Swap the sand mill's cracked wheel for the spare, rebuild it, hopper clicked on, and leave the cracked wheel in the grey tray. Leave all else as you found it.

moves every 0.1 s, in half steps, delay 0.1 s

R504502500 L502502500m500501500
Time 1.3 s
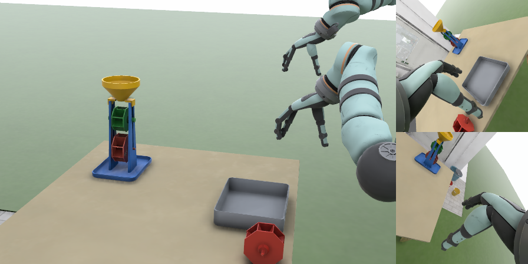C518 R579572601500600500415500553080t513490603i518589604m503590605e660519631 L562591508500600500585500447081t513510603i518411604m503410605e578579427

L498504498500502502500t500494501i500506501m500506500
L490508495498506502500t500489501i500511501m500512500
L475514489498514504500t500489501i500512501m500512500
L459518484498522508500t500488500i500511500m500512500
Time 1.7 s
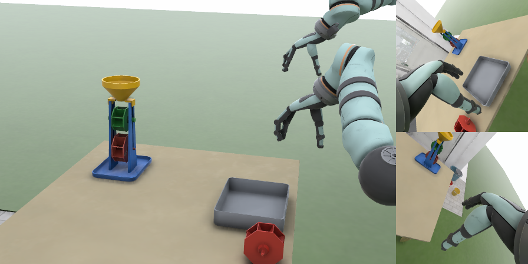C518 R579572601500600500415500553080t513490603i518589604m503590605e660519631 L560592508499600499583500444071t513503605i518420606m503419605e579581427

L447524479497528510500t500495500i500502500m500501500
L438528476495530512500t500486500i500508500m500504500e526546506
L434530474495534512500t500497500i500502500m500503500e523542513
L432532472495534514500t500491500i500506500m500505500e515532513
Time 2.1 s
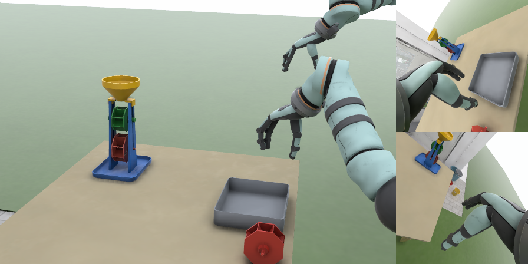C518 R579572601500600500415500553080t513490603i518589604m503590605e660519631 L548597503492600498569504428052t513491605i518428606m504425605e587593427

L432532472493534514500t500503500i500499500m500502500e507522514
L432530474493536514500
L432528474495536514500
L434530474495534514500
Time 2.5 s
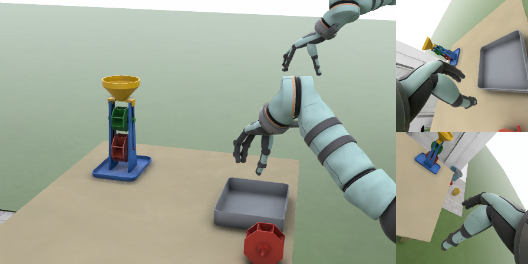C518 R579572601500600500415500553080t513490603i518589604m503590605e660519631 L532603497482598498546506412050t513491605i518429606m504429605e591600430

L438530472495534514500
L444528471495534514500e477494519
L462526468493534514500e485494511
L488526465493534512500e498494496
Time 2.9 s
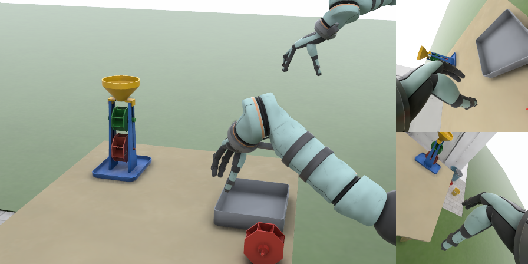C518 R579572601500600500415500553080t513490603i518589604m503590605e660519631 L518610491473596500522507403051t513492605i518428606m504429605e589602434

L523526456495532512500
L555524453495530512500
L577522451495526510500
L591520452496524508500e569508450
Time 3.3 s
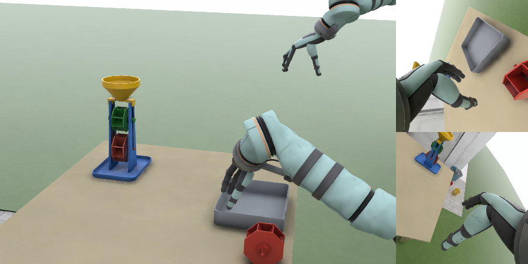C518 R579572601500600500415500553080t513490603i518589604m503590605e660519631 L524615481464593504498504400051t513492605i518428606m504429605e596604429

L591520454496522506500e571506456
L586518461496520504500e568500458
L568514470496514502500
L545510479498510502500
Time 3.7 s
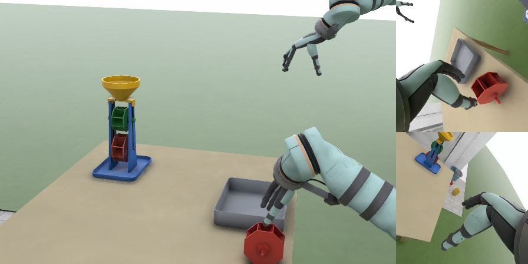C518 R579572601500600500415500553080t513490603i518589604m503590605e660519631 L542619471460592508482501402051t513492605i518428606m504429605e613607420

L523506491
L510504497
hold
hold
hold
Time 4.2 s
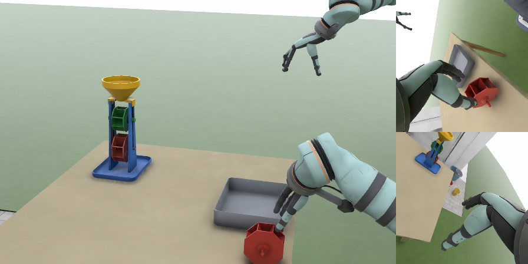C518 R579572601500600500415500553080t513490603i518589604m503590605e660519631 L547619469460591509479500402051t513492605i518428606m504429605e619607418

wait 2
L504502502
hold
L504502500
hold
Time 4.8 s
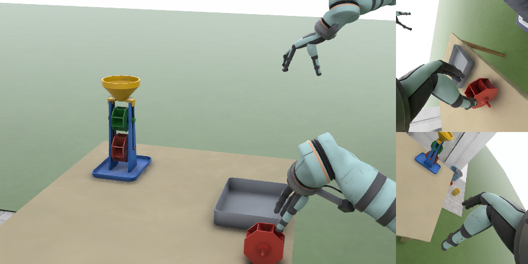C518 R579572601500600500415500553080t513490603i518589604m503590605e660519631 L547620470460591509479500402051t513492605i518428606m504429605e619607418

hold
L498508502
L496516504
L494522504
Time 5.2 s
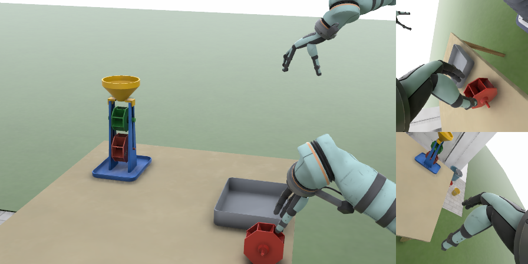C518 R579572601500600500415500553080t513490603i518589604m503590605e660519631 L547621470460591509479500402051t513492605i518428606m504429605e619608418

L492526504
L492524504
L496520502498500500500t500498500i500502500m500503500
L498512500t500493500i500507500m500508500
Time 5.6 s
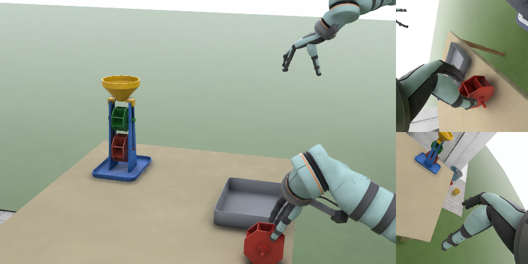C518 R579572601500600500415500553080t513490603i518589604m503590605e660519631 L545626471460591509479500402051t513492605i518428606m504429605e619610420

L500506500t500489500i500511500m500512500
Lt500489500i500511500m500512500
Lt500491500i500506500m500505500
Lt500500499m500501499
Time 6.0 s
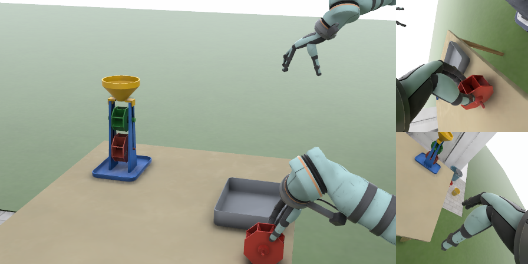C518 R579572601500600500415500553080t513490603i518589604m503590605e660519631 L544627470460591508479500402033t513484605i518439606m504439606e619610421

Lt501490497i500507498m500504498
Lt502480494i500514496m500508497
Lt502472492i499517495m500509497
L502498502t502474492
L502488502t502473492i499518495m500510497e486490493
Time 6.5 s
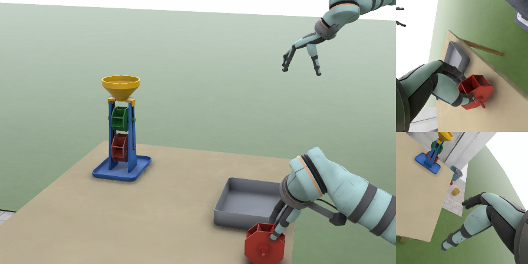C518 R579572601500600500415500553080t513490603i518589604m503590605e660519631 L544627470460591508479500402031t513483604i518440605m503440605e619610421

L502474504e479482489
L501458516500502500500
L500448536500504500500
L500456560500506502500
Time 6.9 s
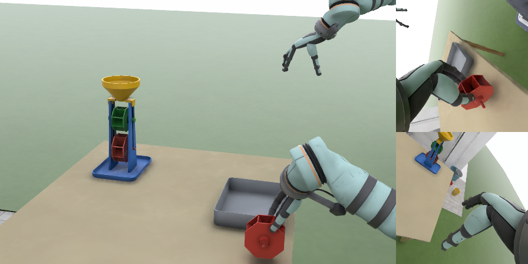C518 R579572601500600500415500553080t513490603i518589604m503590605e660519631 L544621472461592508479499402030t513483604i517440605m503440605e616608420

L499466582502508502500e437482518
R502502502 L502472596502508500500e430486530
L506476600500506500500e430486536
L510482602500504500500e435490544
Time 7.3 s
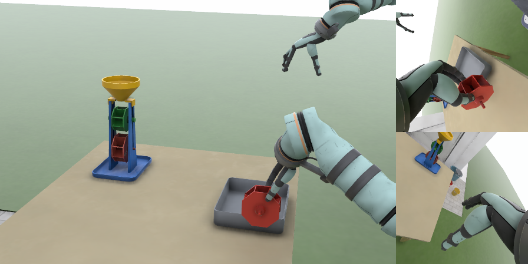C518 R579572601500600500415500553080t513490603i518589604m503590605e660519631 L544613489461591510474500404030t513483604i517440605m503440605e604605423

L514488601502504500500e439494552
L516490603502504500500e442496560
L516492605502504502500e442494566
L516492603e444492572
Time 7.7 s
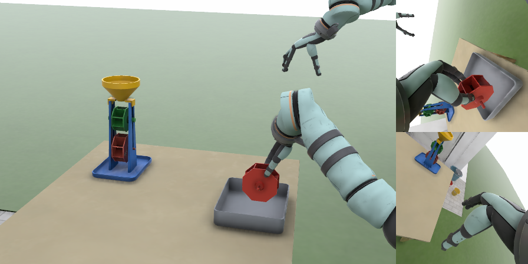C518 R579572601500600500415500553080t513490603i518589604m503590605e660519631 L546609511461592511471499404030t513483604i517440605m503440605e593606435

L518492603502502500500e449492579
L518492603502504500500e453490585
L516492605e457488591
L516492603500504500500e464486594
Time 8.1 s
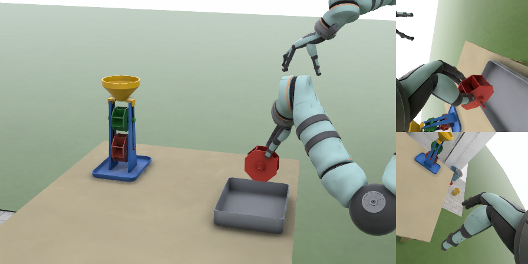C518 R579572601500600500415500553080t513490603i518589604m503590605e660519631 L550607534461591512469499405030t513483604i517440605m503440605e584606451

L518490603
L516492599502502500500
L515494589502502502500
L512496565502502502500
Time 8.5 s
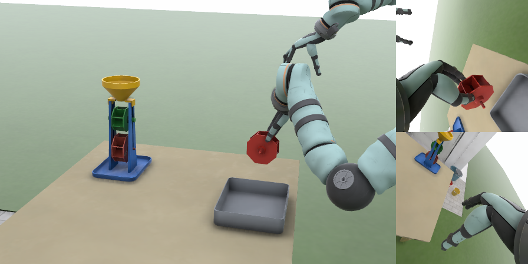C518 R579572601500600500415500553080t513490603i518589604m503590605e660519631 L553605556462592512467499406030t513483604i517440605m503440605e579604471

L509496542e495488544
L505498520502502500500
L502502504
hold
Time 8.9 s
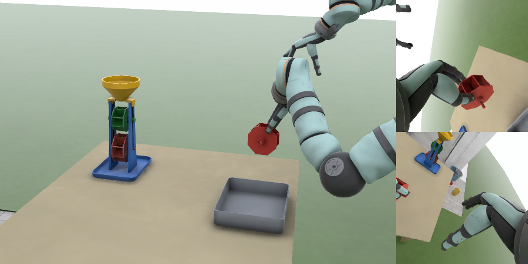C518 R579572601500600500415500553080t513490603i518589604m503590605e660519631 L554604567462591513466500406030t513483604i517440605m503440605e578603480

hold
hold
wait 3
L500502498t501473491
hold
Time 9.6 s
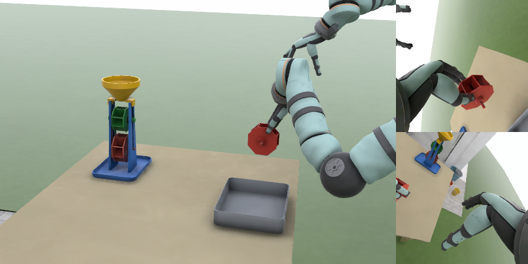C518 R579572601500600500415500553080t513490603i518589604m503590605e660519631 L554604566462591514466500406030t513483604i517440605m503440605e579603480

hold
hold
B500499501
B501496503
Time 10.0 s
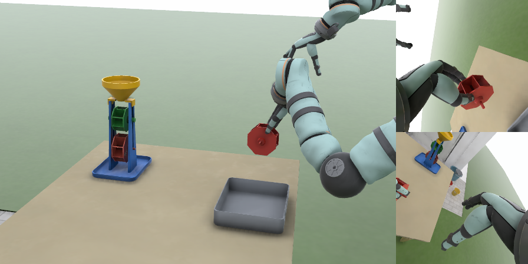C518 R579572601500600500415500553080t513490603i518589604m503590605e660519631 L554604566462591514466500406030t512483604i517440605m503440605e579603480

B502492507
B503488511
B505483515
B506479519
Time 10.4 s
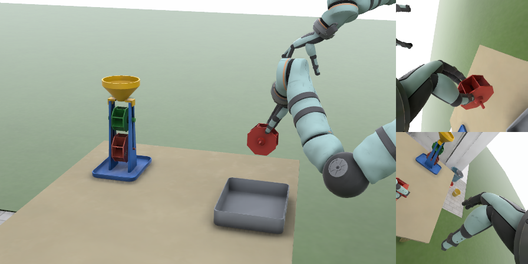C518 R578572602500600500414500551080t513490603i518589604m503590605e659519633 L554604567461591513468500405030t512483604i517440605m503440605e580603481

B507475523
B508471526
B510467529
B511464533
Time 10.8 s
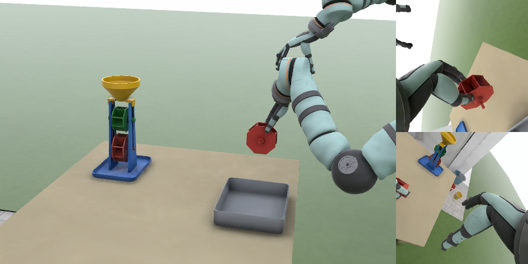C518 R575572606500600500411500545080t513490603i518589604m503590605e654519643 L554604569461591510475500403030t512483604i517440605m503440605e586603485

B512460537
L502502502 B513456540
B514453542
B515451545
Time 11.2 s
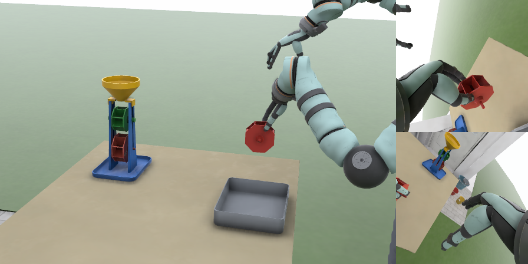C518 R569572612500600500406500534080t513490603i518589604m503590605e644519657 L553604573460591506487500401030t512483604i517440605m503440605e594603492

B516448548
B517444551
B518442553
B519440555
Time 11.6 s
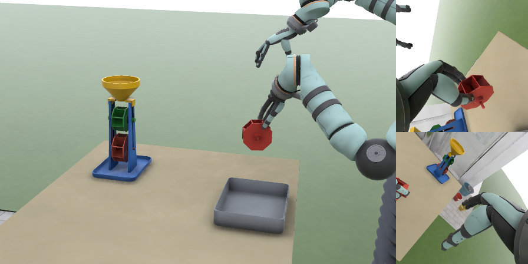C518 R561572619500600500402500519080t513490603i518589604m503590605e629519673 L551604577459591499502500400030t512483604i517440605m503440605e603603504

B520437557
B520436558
B521434560
B521433561
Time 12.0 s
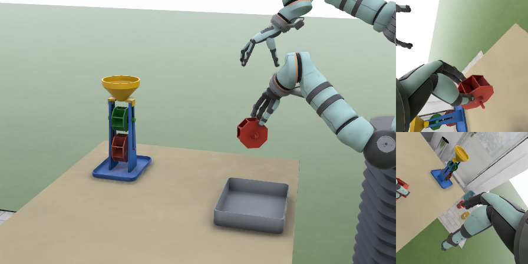C518 R551572625500600500400500502080t513490603i518589604m503590605e608519690 L548604582460591492519500402030t512483604i517440605m503440605e612603519

B522431563
B523430564
B523430565
B523430564
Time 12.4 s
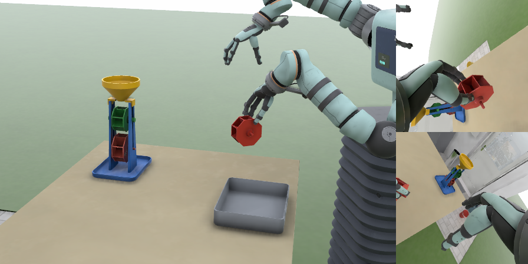C518 R538572629500600500402500482080t513490603i518589604m503590605e582519704 L544604587462591485538500407030t512483604i517440605m503440605e619603537

B523429564
B523429565
B523430565
B522430564
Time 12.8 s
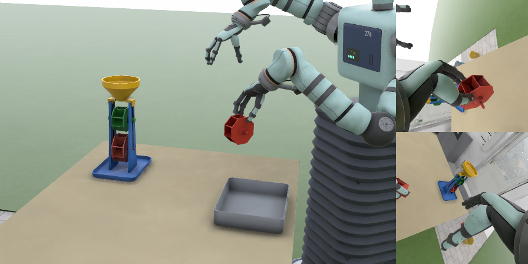C518 R525572631500600500407500463080t513490603i518589604m503590605e553519713 L538604591466591477555500417030t512483604i517440605m503440605e622603556

B522431563
B522432563
B522433561
B521434559
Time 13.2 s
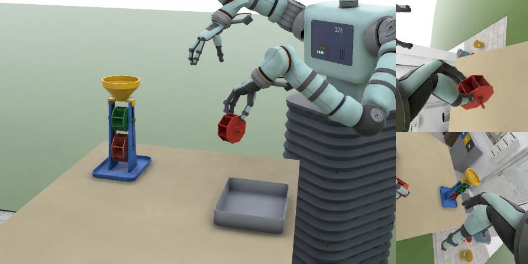C518 R511572630500600500416500446080t513490603i518589604m503590605e523519716 L533604593471591471570500429030t512483604i517440605m503440605e622603576

Lt503473492m501510497 B520436558
B519439557
B519441554
B518443552
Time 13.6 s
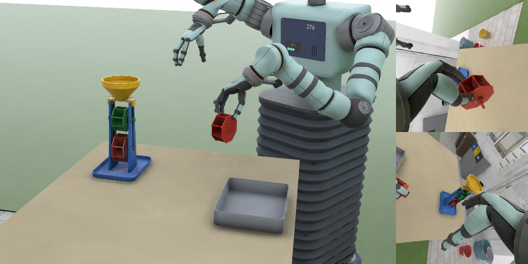C518 R499572628500600500427500432080t513490603i518589604m503590605e495519714 L527604595477591466582500443030t512483604i518440605m504440605e618603594

B517445550
B515448547
B515451544
B514455541
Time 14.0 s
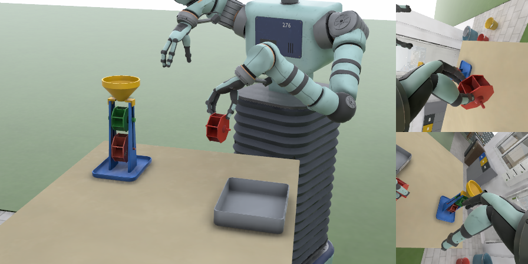C518 R490572623500600500438500422080t513490603i518589604m503590605e472519708 L522604595482591463590500456030t512483604i518440605m504440605e612603608

B513458538
B511461535
B510465532
B509469529
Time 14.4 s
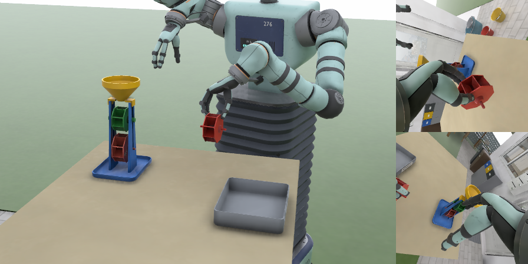C518 R483572619500600500447500415080t513490603i518589604m503590605e455519701 L518604595486591462594500466030t512483604i518440605m504440605e606603618

B508473525
B507476521
B505480518
B504485514
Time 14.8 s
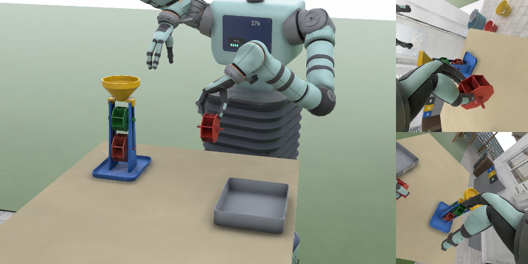C518 R479572616500600500453500412080t513490603i518589604m503590605e445519696 L516604594489591461596500473030t512483604i518440605m504440605e601603625

B503489510
B502493506
hold
hold
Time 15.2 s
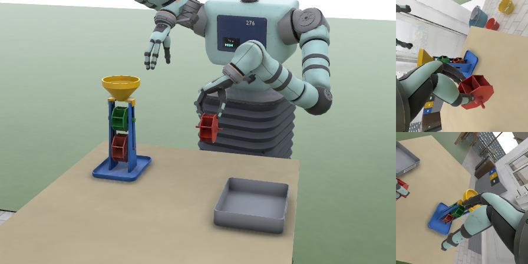C518 R477572615500600500456500410080t513490603i518589604m503590605e440519693 L515604594490591460597500476030t512483604i518440605m504440605e599603627

hold
L502516500
L502536500
L502564498498498502500
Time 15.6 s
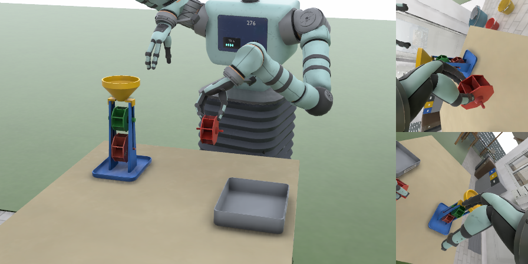C518 R478572615500600500456500410080t513490603i518589604m503590605e440519693 L515607594490591461597500476030t512483604i518440605m504440605e599604628

L504584494496496502500
L504578494
L504560498t503479495i499514497m500508498e499516518
L502540500t501493499i500505499m500503499
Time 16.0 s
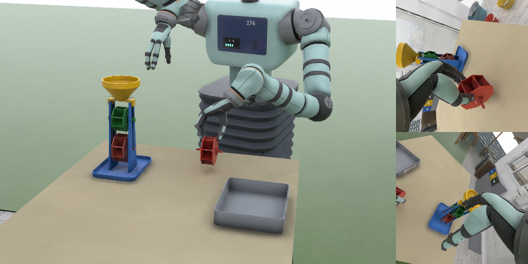C518 R478572615500600500456500410080t513490603i518589604m503590605e440519693 L516622593490591459597501477030t512483604i518440605m504440605e602610634

L500526500t500501500i500499500m500499500
L500514502t499501500i500499500m500498500
Lt499501500i500498500m500498500
Lt500502500i500498500m500498500
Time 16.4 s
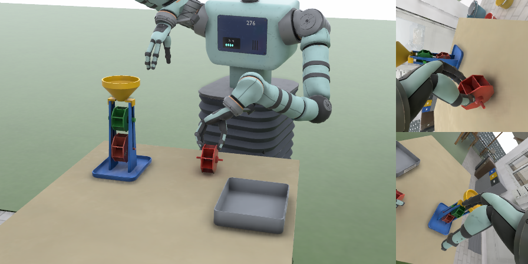C518 R478572615500600500456500410080t513490603i518589604m503590605e440519693 L516627592490591459597500477035t512485605i517439606m504438605e602613637

Lt500505500i500494500m500495500
Lt500509500i500490500m500490500
Lt500507500i500492500m500492500
Lt500504500
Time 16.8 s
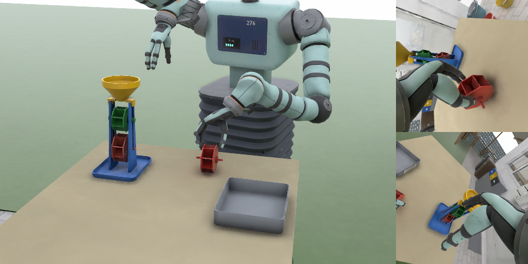C518 R478572615500600500456500410080t513490603i518589604m503590605e440519693 L516627592490591459597500477048t512491605i518431606m504431606e602613637

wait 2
Li500499500m500499500
R496498502t500506501i500494501m500494500 L500494502t500506500i500493500m500493500
R490490503496504502500t500511501i500489501m500488500 L500480504t500512500i500488500m500488500
R476480499492508506500t500511501i500488501m500488500 L498460508498500500500t501514499i500486499m500486500
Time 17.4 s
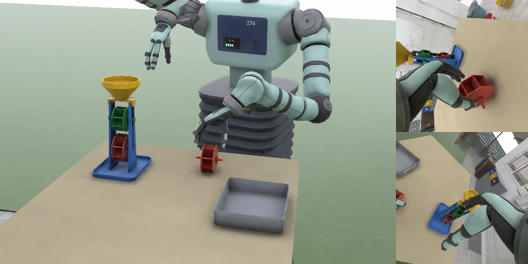C518 R477572615500600500456500410080t513491604i518587605m503588605e440519693 L516626592490591459597501477056t512495605i518427606m504427606e602612637

R462472496489512511500t500512500i500489500m500488500 L495444514i500491499
R457470493485518513500t500511500i500489500m500488500 L481442521494500502500
R461474488483522515500t500511500i500490500m500489500 L462450530488500503500e461484486
R471486484481522519500t501517498i500491499m500494499 L442456540482500503500e443488493
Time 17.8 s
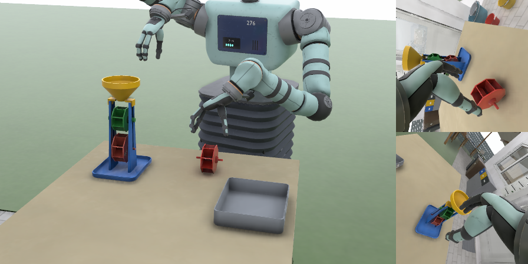C518 R470566613493599492448490415054t513505605i518572606m503573605e440516696 L514615595489589457597501477081t513508604i518413605m503413606e600609633

R483500479479522519500t500501500i500499500m500498500 L429458546478500505500e434486496
R495512476479524519500t500504500i500495500m500497500 L419466545474500506500
R504522474479524519500t500497500i500501500m500499500 L412478539470500508500
R512530471479524519500t500499500e559486450 L413492527466500508500e447474489
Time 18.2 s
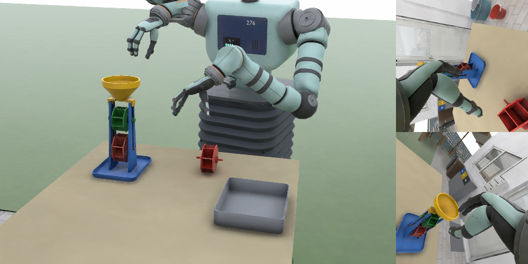C518 R465565608477595481437471428039t513514604i518565605m503566605e445514691 L499606604487581443597500478081t513509604i518413605m503413606e588608634

R514532471479524519500i500502500e571482448 L421508515464500508500e461468480
R514528473481522517500e575488451 L426520506464500508500e465464480
R515526475481520517500e573494455 L426524502465500510500e463460478
R511520481485516513500e562496466 L426526499465500510500e455464489
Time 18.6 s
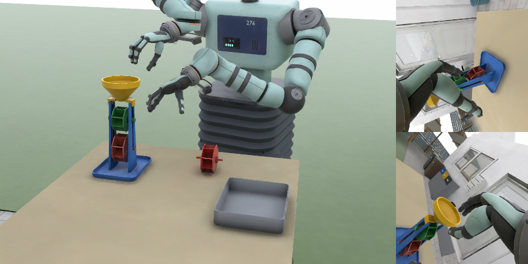C518 R466571601460588473431452446039t513514604i518566605m503566605e459513679 L481605607483563424598500478081t513509604i518413605m503413606e578603633

R507514490491510509500e543496481 L428528498464500508500e448476507
R504508498494504504500e526492492 L430524500466502508500
R502504502498502502500e508494500 L438522502468502506500
L454520501476502505500
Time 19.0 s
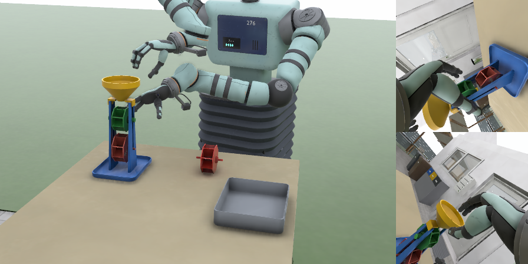C518 R468574598452582469431443456039t513513604i518566605m503566605e469513673 L464609606480540411598501478081t513509604i518413605m503413606e568599634

L470514500484500503500
L488510499492500500500
hold
L502502500
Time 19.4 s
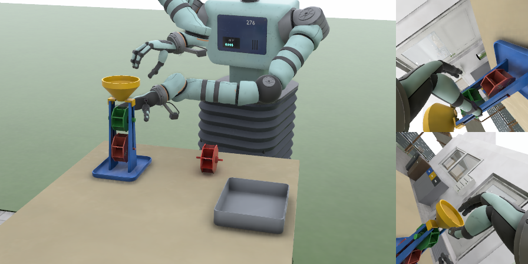C518 R468574598451582469431442457039t513513604i518566605m503566605e469513673 L457612606479527406598500478081t513509604i518413605m503413606e562597638

hold
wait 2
L500502500
R500502502 L500502498
hold
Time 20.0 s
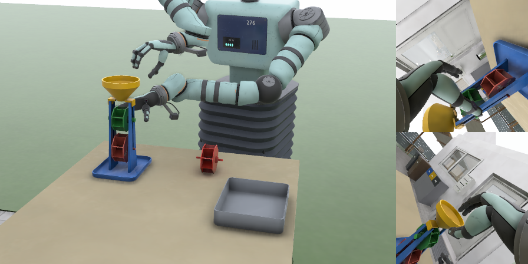C518 R468574598451582469431443456039t513513604i518566605m503566605e469513673 L457612606479527406597500478081t513509604i518413605m503413606e562597638

L502502500
R502502502
hold
R500504502 L500504498
R496514496e506494502 L499508490
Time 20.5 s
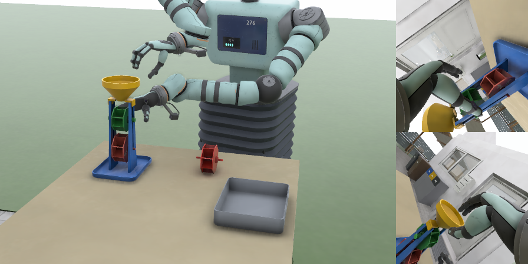C518 R467574598451582469431443456039t513513604i518566605m503566605e469513673 L457612606479527406597500478081t513509604i518413605m503413606e562597638

R492524493e510498497 L497512478500500502500
R487530489e510502495 L494518464
R483532489e510502495 L491520456
R483530491 L491518456
